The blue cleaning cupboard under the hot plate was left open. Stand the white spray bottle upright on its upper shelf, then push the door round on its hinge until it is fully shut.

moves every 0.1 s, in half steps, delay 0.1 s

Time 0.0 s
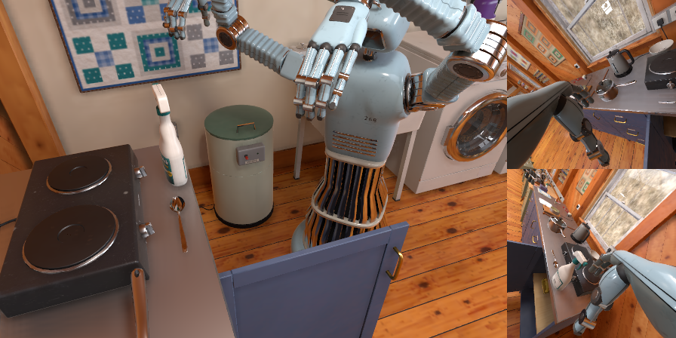C537 R457568510500600500454500411108t516523626i525655627m507655627r489656622l472656603e481589573 L527568396500600500546500589108t516477626i525345627m506345627r489344622l472344603e611561424

hold
R497504497497502497500
R492514494492506494500
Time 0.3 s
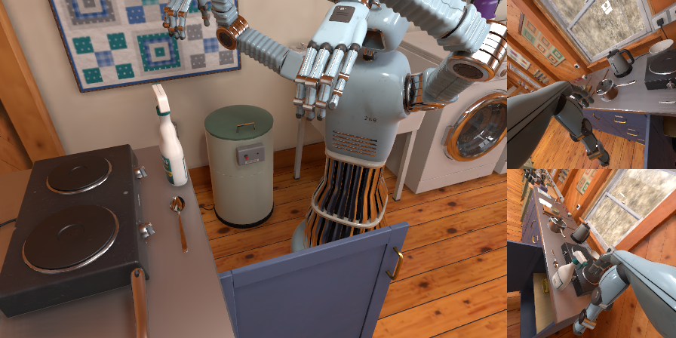C537 R457568510500600499454500411108t516523626i525655627m507655627r489656622l472656603e481589573 L527568396500600500546500589108t516477626i525345627m506345627r489344622l472344603e611561424

R486526490486510488500e506530525
R480536483479514482500e508540531 L503498501
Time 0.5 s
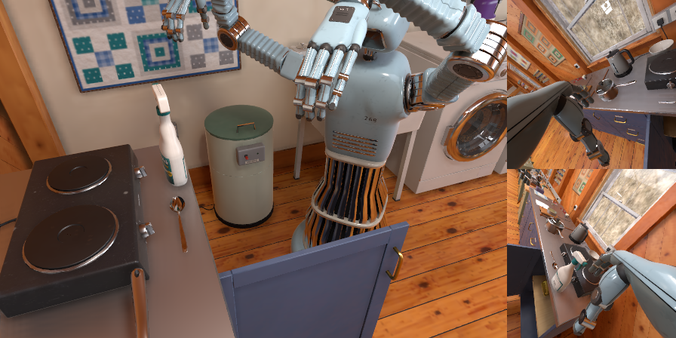C537 R455570509503600496451498413108t516523626i525655627m507655627r489656622l472656603e481591575 L527568396500600500546500589108t516477626i525345627m506345627r489344622l472344603e611561424

R474542479475518481500e509546533
R474544479474518479500e511548532
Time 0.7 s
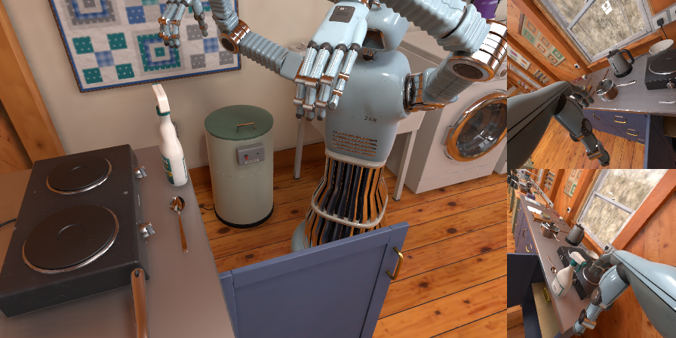C537 R453574506510599487446494416108t516523626i525655627m507655627r489656622l472656603e482595578 L527568396500600500546500589108t516477626i525345627m506345627r489344622l472344603e611561424

R475544481474516479500
R474546479474516479500
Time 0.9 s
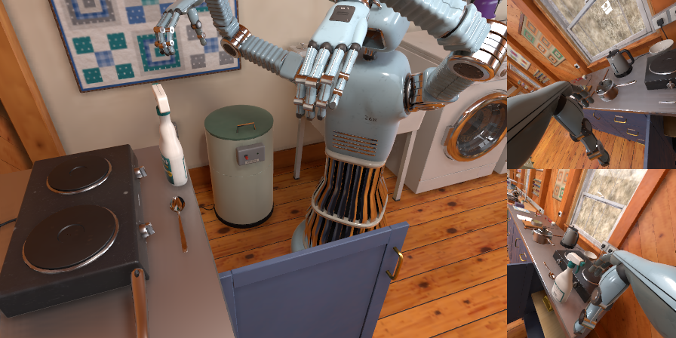C537 R451579504517596477440491421108t516523626i525655627m507655627r489656622l472656603e483600581 L528568396500600500546500589108t516477626i525345627m506345627r489344622l472344603e611560424

R474548479474518479500
R474548479476516478500
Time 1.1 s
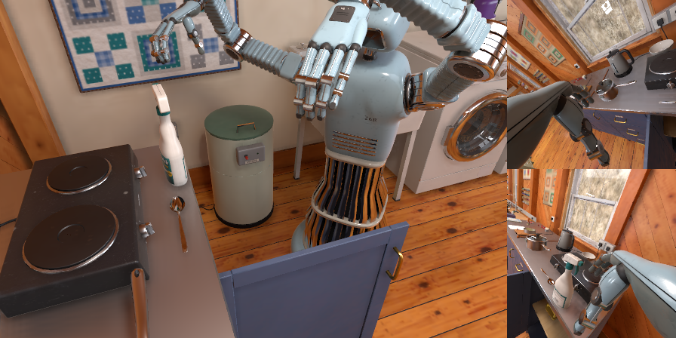C537 R448584501523591466434489426108t516523626i525655627m507655627r489656622l472656603e485604584 L528568396500600500546500589108t516477626i525345627m506345627r489344622l472344603e611560424

R474548479476516478500
R474548479474516479500
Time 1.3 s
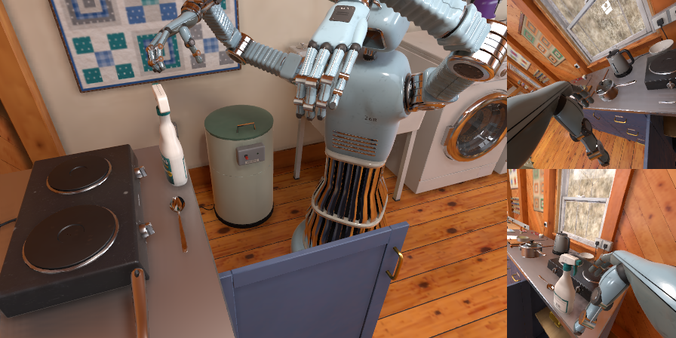C537 R445590498528586457429488431108t516523626i525655627m507655627r489656622l472656603e487609587 L528568396500600500546500589108t516477626i525345627m506345627r489344622l472344603e611560424

R474548479474516479500
R474550477474516477500e518532517
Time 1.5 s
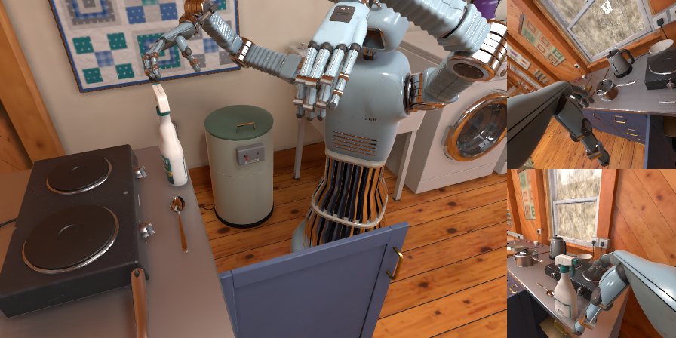C537 R442595495532579447424488436108t516523626i525655627m507655627r489656622l472656603e488613589 L528568396500600500546500589108t516477626i525345627m506345627r489344622l472344603e611560424

R474552477474514477500
R474552477474514479500
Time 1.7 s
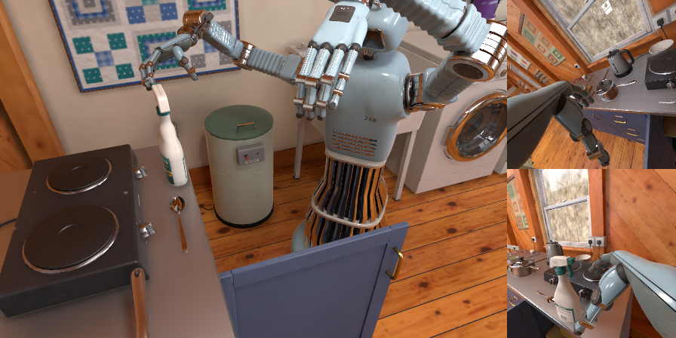C537 R440600492536570438420489441108t516523626i525655627m507655627r489656622l472656603e490617591 L528568396500600500546500589108t516477626i525345627m506345627r489344622l472344603e611561424

R473552475474514479500
R473554475476514476500
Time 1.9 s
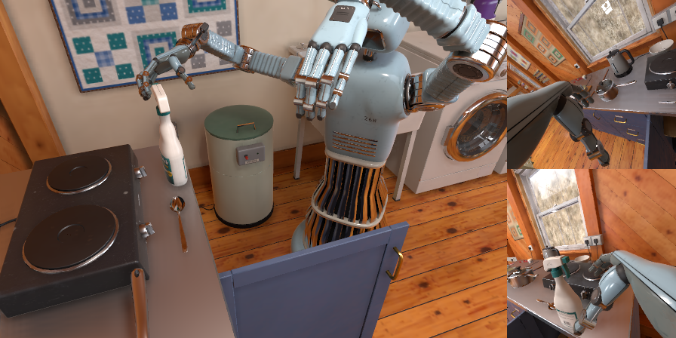C537 R437605489538560430416490446108t516523626i525655627m507655627r489656622l472656603e491621592 L528568396500600500546500589108t516477626i525345627m506345627r489344622l472344603e611561424

R473554475476514476500
R473554475474512477500
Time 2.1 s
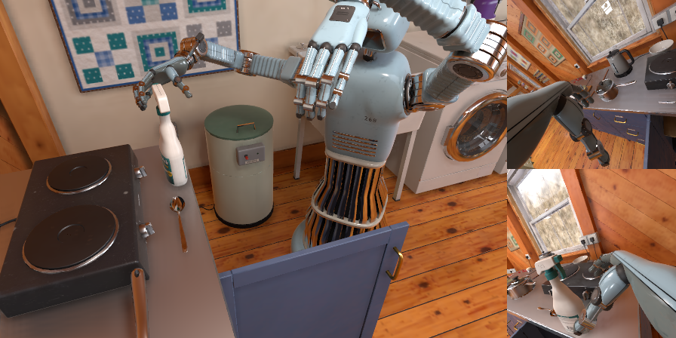C537 R434611485539550423413493451108t516523626i525655627m507655627r489656622l472656603e492625592 L528568396500600500546500589108t516477626i525345627m506345627r489344622l472344603e611561424

R476550478477510480500
R479542482482510485500
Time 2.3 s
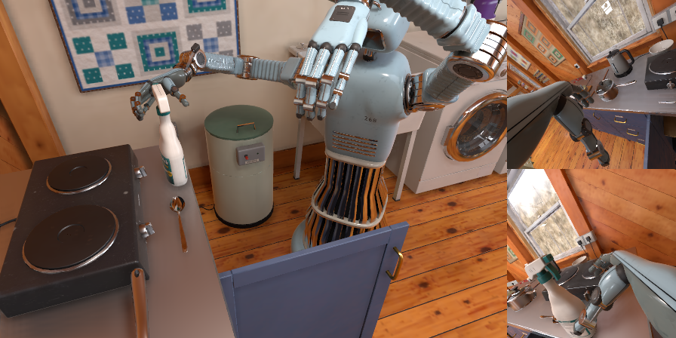C537 R431616482540538417411496455108t516523626i525655627m507655627r489656622l472656603e492629591 L528568396500600500546500589108t516477626i525345627m506345627r489344622l472344603e611561424

R485530486487508487500
R491522490491506490500e499504498
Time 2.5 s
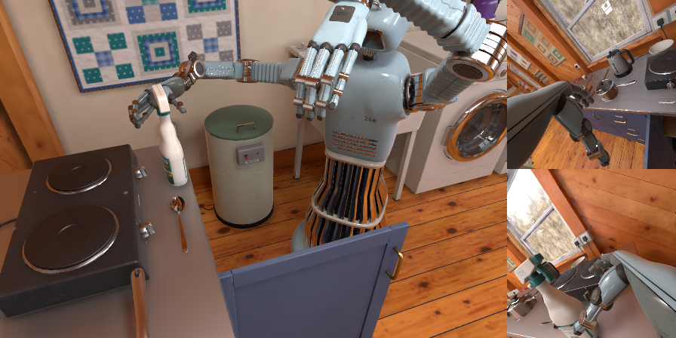C537 R429620480540530413409498458108t516523626i525655627m507655627r489656622l472656603e492632590 L527568396500600500546500589108t516477626i525345627m506345627r489344622l472344603e611561424

R494512496494504496500
hold
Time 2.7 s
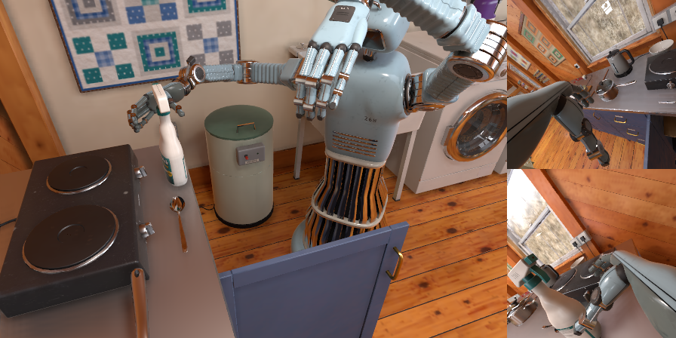C537 R428622479539526412409500460108t516523626i525655627m507655627r489656622l472656603e492633590 L528568396500600500546500589108t516477626i525345627m506345627r489344622l472344603e611561424

R500500500500500500500
hold
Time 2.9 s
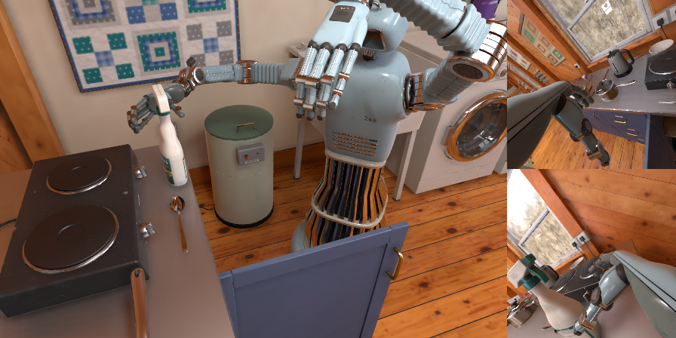C537 R428622479539526412408500460108t516523626i525655627m507655627r489656622l472656603e492633590 L528568396500600500546500589108t516477626i525345627m506345627r489344622l472344603e611561424

Rt500501500i500499500m500499500r500499500l500499501
R503500491t500505500i500495500m500495500r500495500l500497502
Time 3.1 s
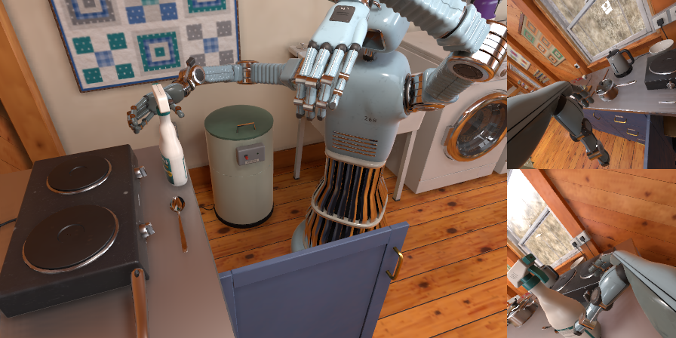C537 R428623479539526412409500460108t516523626i525655627m507655627r489656622l472656603e492633590 L528568396500600500546500589108t516477626i525345627m506345627r489344622l472344603e611561424

R509504476500498500500
R517510456500496500500t500505500i500495500m500495500r500495500l500498502
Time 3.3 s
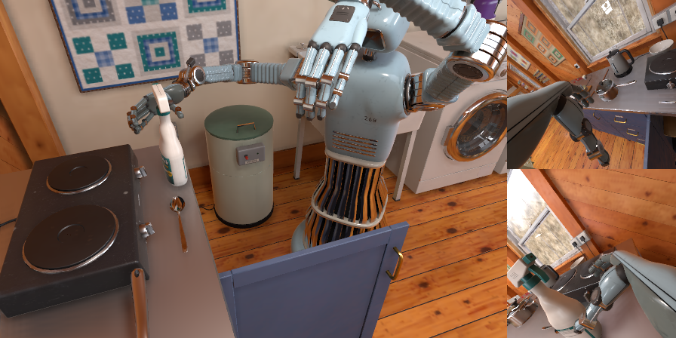C537 R428623477539526412409500459108t516526626i525652627m507652627r489653622l472654605e491633589 L528568396500600500546500589108t516477626i525345627m506345627r489344622l472344603e611561424

R525514441500496500500t500504502i500495500m500495500r500495500l500494501 L500500500
R529518434t500504502i500495500m500495500r500495500
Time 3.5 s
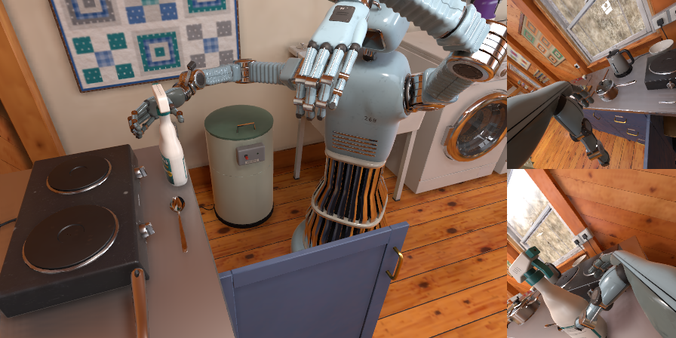C537 R430624472541526412409500458105t516528626i525649627m506650627r489650622l472653605e489631588 L527568396500600500546500589108t516477626i525345627m506345627r489344622l472344603e611561424

R533520433t500503500i500495500m500495500r500495500
R531516440t500506499i500495500m500495500r500495500l500496499
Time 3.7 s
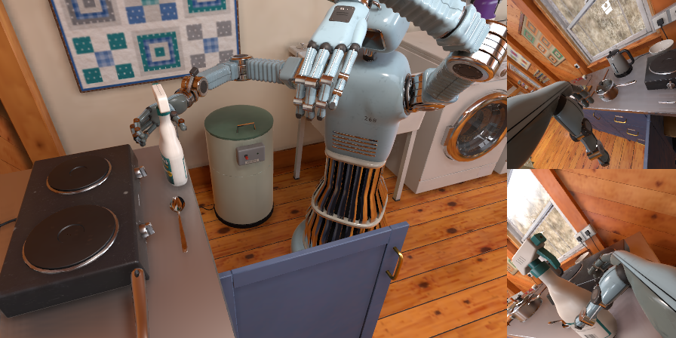C537 R434626464541526413410500457099t516530628i525646627m506646627r489647622l472647607e486627586 L527568396500600500546500589108t516477626i525345627m506345627r489344622l472344603e610561424

R524512452500500500500i500495500m500495500r500495500l500495500
R518510465i500495500m500495500r500495500
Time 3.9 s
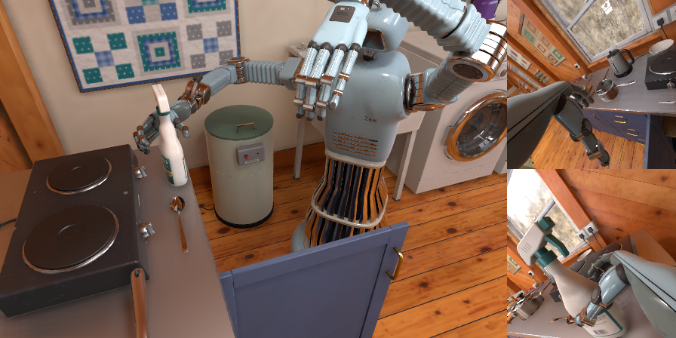C537 R437628457542526413410500457093t516534627i525643627m506643627r489644622l472645606e483628582 L527568396500600500546500589108t516477626i525345627m506345627r489344622l472344603e611561424

R513506475i500495500m500495500r500495500l500496500
R508502485t500504499i500495500m500495500r500495500l500496500
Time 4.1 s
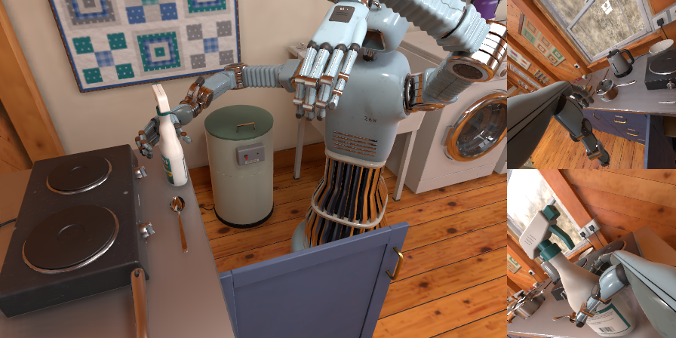C537 R439629454542526413410500457090t516534628i525640627m506640627r489641622l472642607e482633579 L527568396500600500546500589108t516477626i525345627m506345627r489344622l472344603e611561424

Rt500503500i500495500m500495500r500495500l500496500
Rt500504500i500495500m500495500r500495500l500496499
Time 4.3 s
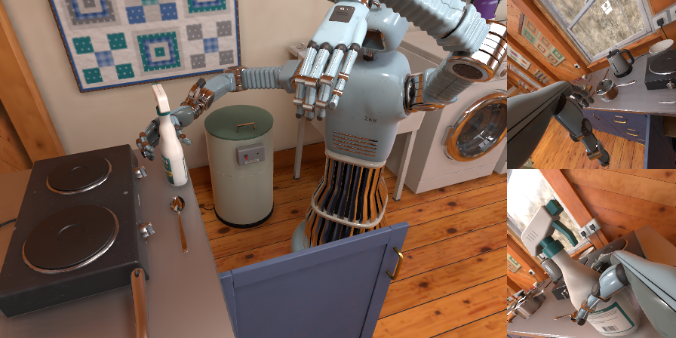C537 R439629453542526413410500457084t516536627i525637627m506637627r489638622l472639607e481634577 L527568396500600500546500589108t516477626i525345627m506345627r489344622l472344603e610561424

Rt500504500i500495500m500495500r500495500l500496499
Rt500499500i500495500m500495500r500495500l500496500
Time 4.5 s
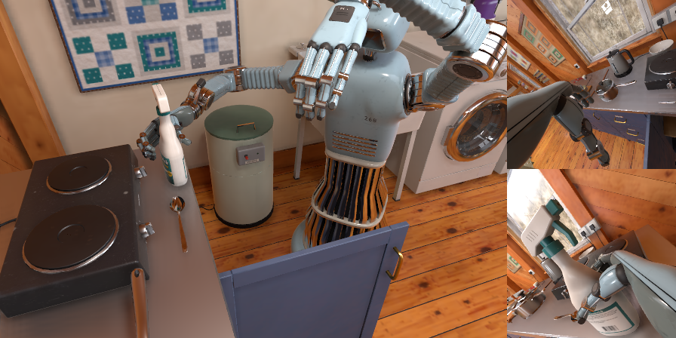C537 R439629453542526413410500457080t516538627i525633627m506634627r489634622l472636606e481635577 L527568396500600500546500589108t516477626i525345627m506345627r489344622l472344603e610561424

R500500500i500495500m500495500r500495500l500495500
Ri500495500m500495500r500495500l500495500
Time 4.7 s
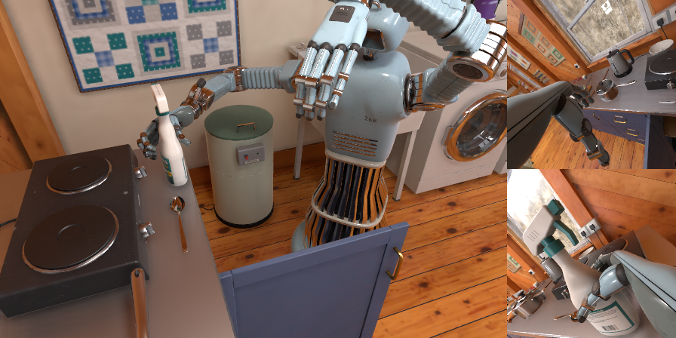C537 R439629453541526413410500457076t516538627i525630627m506631627r489631622l472634606e481635577 L527568396500600500546500589108t516477626i525345627m506345627r489344622l472344603e610561424

Ri500495500m500495500r500495500l500495500
Ri500495500m500495500r500495500l500495500
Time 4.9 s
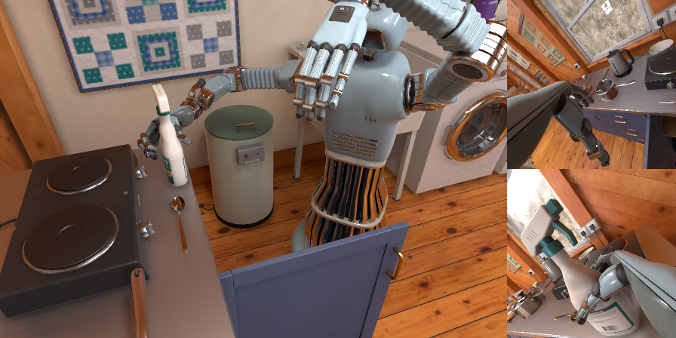C537 R439630453541526413410500457075t516536627i525627627m506628627r489628622l472630606e481635577 L527568396500600500546500589108t516477626i525345627m506345627r489344622l472344603e610561424

Ri500495500m500495500r500495500l500495500
Ri500495500m500495500r500495500l500495500
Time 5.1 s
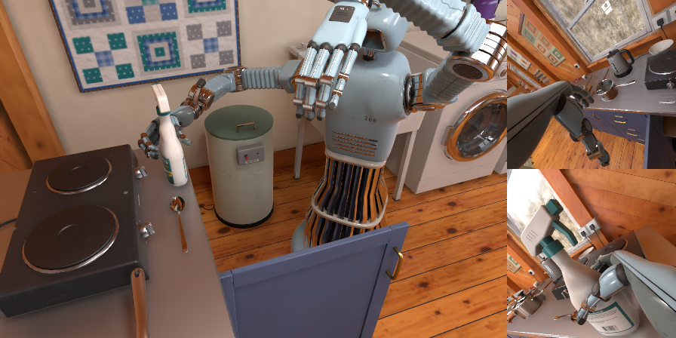C537 R439630453541526413410500457072t516536627i525624627m506625627r489625622l472627606e481635577 L527568396500600500546500589108t516477626i525345627m506345627r489344622l472344603e610561424

Ri500495500m500495500r500495500l500495500
Ri500495500m500495500r500495500l500495500
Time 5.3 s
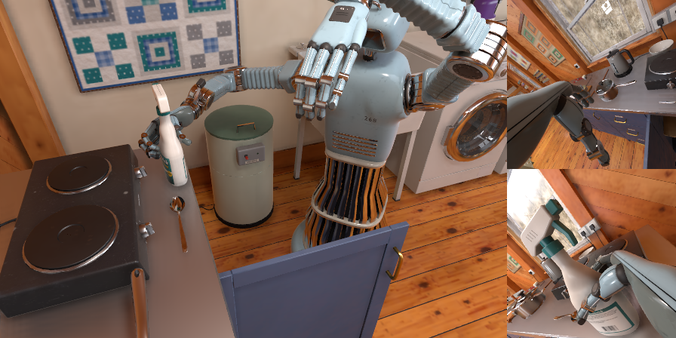C537 R439630453541526413410500457069t516536627i525621627m506622627r489622622l472624606e481635577 L527568396500600500546500589108t516477626i525345627m506345627r489344622l472344603e610561424

Ri500495500m500495500r500495500l500495500
Ri500495500m501500500r500495500l500495500
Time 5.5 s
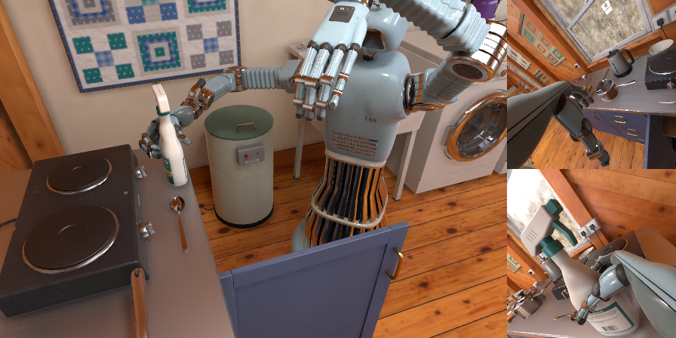C537 R439630453541526413410500457066t516536627i525618627m506619627r489619622l472620606e481635577 L527568396500600500546500589108t516477626i525345627m506345627r489344622l472344603e610561424

Ri501500500r499500500
Rt500509502i500495500m500498500r500499500
Rt500518502i499490499m499494499r500497500
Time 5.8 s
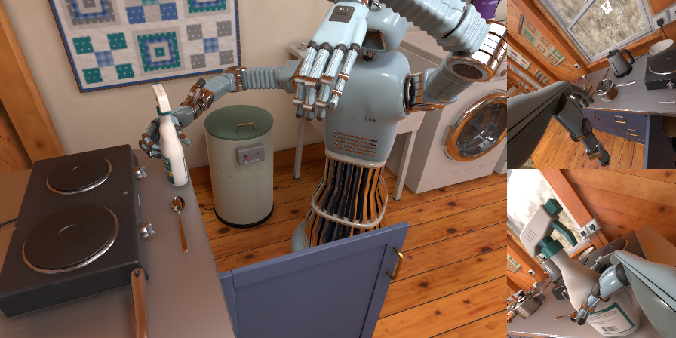C537 R439630453541526413410500457066t516536627i525616627m507619627r489618622l472617606e481635577 L527568396500600500546500589108t516477626i525345627m506345627r489344622l472344603e610561424

Rt500524502i498485498m499491499
R502486506r500495500
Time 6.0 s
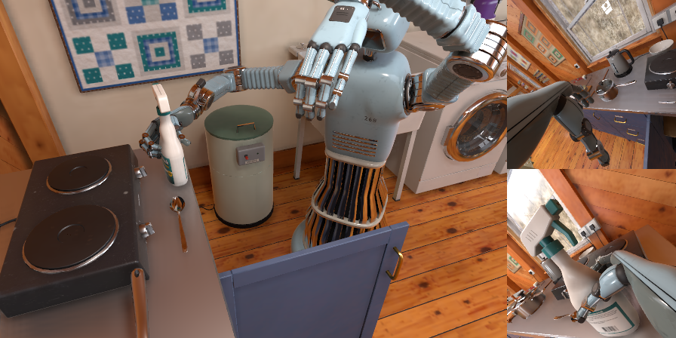C537 R439630453541526413410500457060t516541628i525616627m507618627r489618622l472617606e481635577 L527568396500600500546500589108t516477626i525345627m506345627r489344622l472344603e610561424

R504466511i499485497l500498500
R512454536m500491498
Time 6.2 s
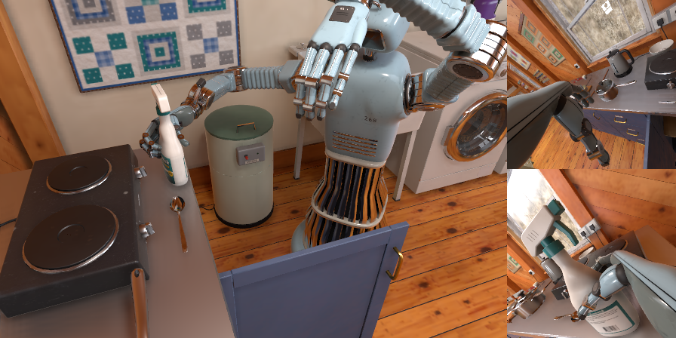C537 R439629453541526413410500457056t515545629i524616628m506618628r489618623l472617606e481634578 L527568396500600500546500589108t516477626i525345627m506345627r489344622l472344603e610561424

R523460572
R527476596e566468581
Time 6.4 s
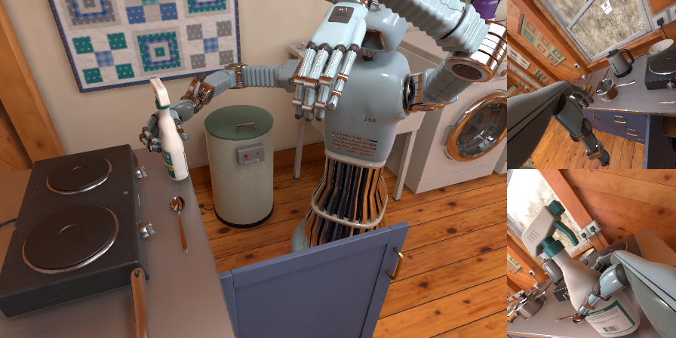C537 R440625456541526413410500457055t515546629i525616628m506618628r488618623l472616606e483631581 L527568395500600500546500589108t516477626i525345627m506345627r489344622l472344603e611561424

R528486605e579474582
R530494604e585502569 L503500501
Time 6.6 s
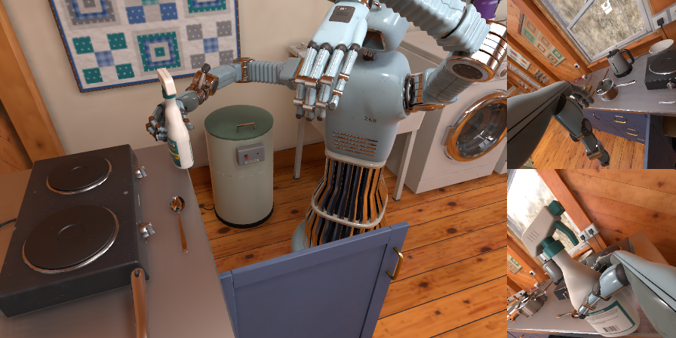C537 R443623467541526413409500458055t515546629i525616628m506618628r488618623l472616606e490629589 L527568396500600500546500589108t516477626i525345627m506345627r489344622l472344603e611561424

R530496604 L504500499
R530498604
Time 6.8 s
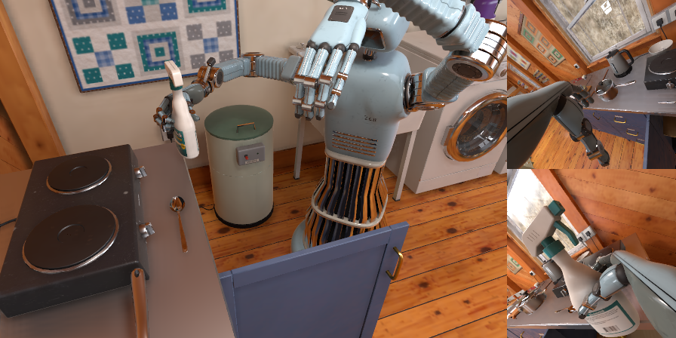C537 R446622479541526413409500458055t515546629i525616628m506618628r488618623l472616606e500628597 L527568396500600500546500589108t516477626i525345627m506345627r489344622l472344603e610560424

R531500603
R530520593
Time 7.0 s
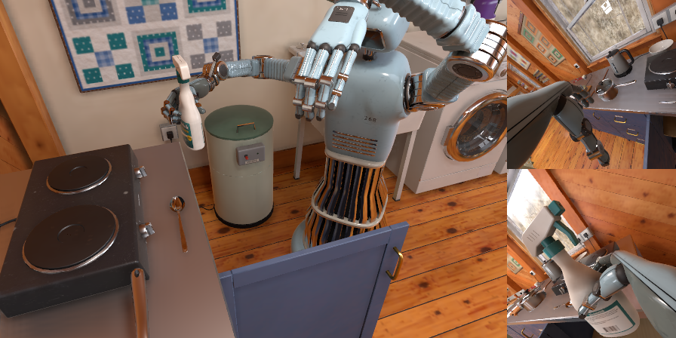C537 R449623490541526412409500458055t515546630i525616628m506618628r488618623l472616606e510634602 L527568396500600500546500589108t516477626i525345627m506345627r489344622l472344603e611561424

R529548577498500501500
R526574555498502501500
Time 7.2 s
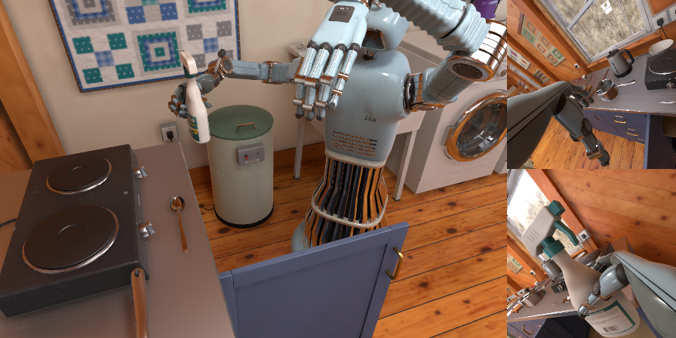C537 R452625501540527412409500458055t515546630i525616628m506618628r488618623l472616606e520642604 L527568396500600500546500589108t516477626i525345627m506345627r489344622l472344603e611560424

R522592535499504498500
R519602519499506498500
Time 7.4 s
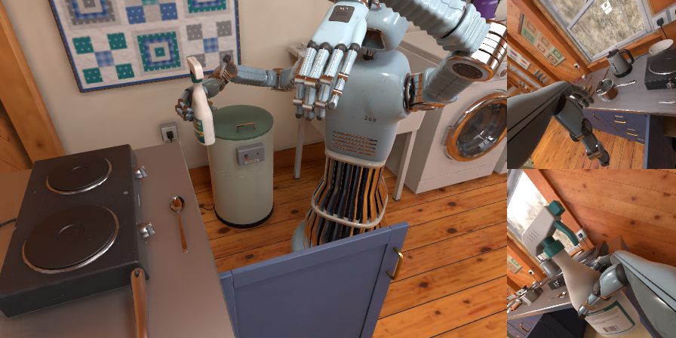C537 R454633507539526412409499459054t515546630i525616628m506618628r488618623l472616606e530650603 L527568396500600500546500589108t516477626i525345627m506345627r489344622l472344603e611560424

R519604513500506500500e567554472
R518602505500508500500
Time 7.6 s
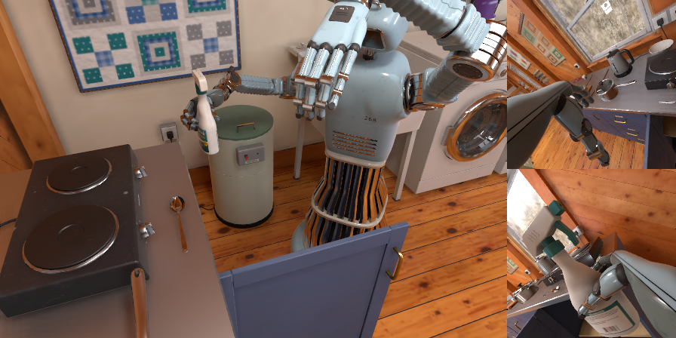C537 R456645510537525411408500462054t515546630i525616628m506618628r488618623l472616606e537658599 L527568396500600500546500589108t516477626i525345627m506345627r489344622l472344603e611560424

R517600494502510499500
R517600480502512499500
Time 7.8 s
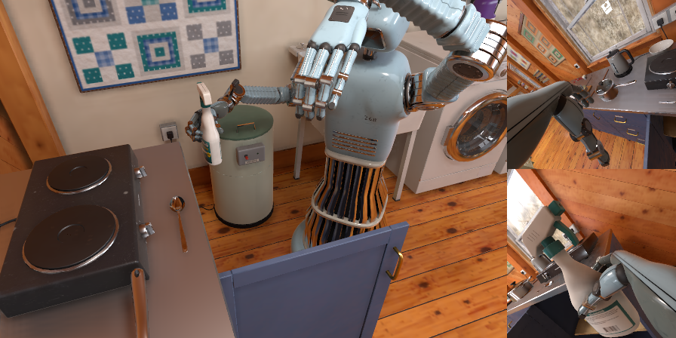C537 R458657510534525409406499465054t515546630i525616628m506618628r488618623l472616606e545663595 L527568396500600500546500589108t516477626i525345627m506345627r489344622l472344603e611560424

R515596468502512499500e536532467
R513590456502514499500t502514499e520514483
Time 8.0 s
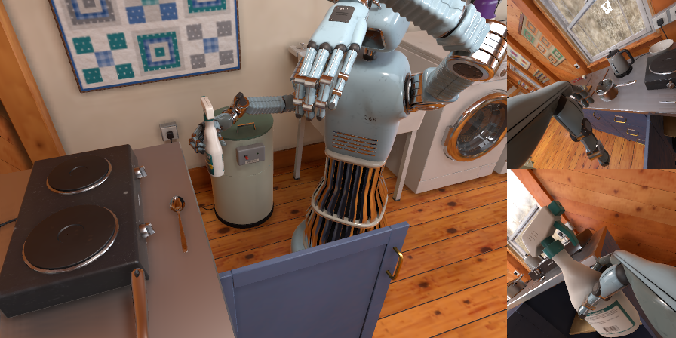C537 R459668508529525408405500470054t515546630i525616628m506618628r488618623l472616606e551669590 L527568396500600500546500589108t516477626i525345627m506345627r489344622l472344603e611560424

R509588449502516499500e513520477
R509584443502516499500e514534460
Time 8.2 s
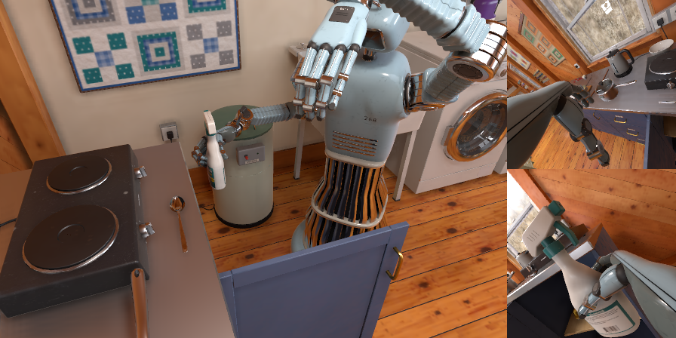C537 R460679503525525406403500475055t515546629i525616628m506618628r488618623l472616606e553671588 L527568396500600500546500589108t516477626i525345627m506345627r489344622l472344603e611561424

R507582439502516499500e516540446
R509580436500516500500e517542436
